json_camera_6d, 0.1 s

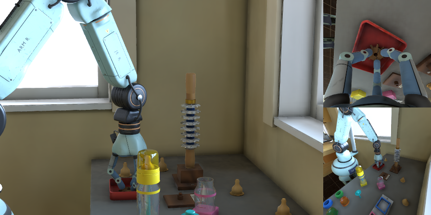R -88 215 1396, 0 98 17, 100 -1 6, 24, tips 0 -21 146, 16 9 145, -18 10 146. Camera 1261, 0 -98 -18
{"arm": {"position": [-0.088, 0.215, 1.396], "rotation": [-0.060, -0.173, 0.983, 0.998, -0.009, 0.059], "gripper": 0.024, "thumb": [0.000, -0.021, 0.146], "index": [0.016, 0.009, 0.145], "middle": [-0.018, 0.010, 0.146]}}

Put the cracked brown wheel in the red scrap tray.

{"arm": {"position": [-0.088, 0.215, 1.396], "rotation": [-0.060, -0.173, 0.983, 0.998, -0.009, 0.059], "gripper": 0.038, "thumb": [0.000, -0.027, 0.147], "index": [0.023, 0.014, 0.146], "middle": [-0.024, 0.014, 0.147]}}
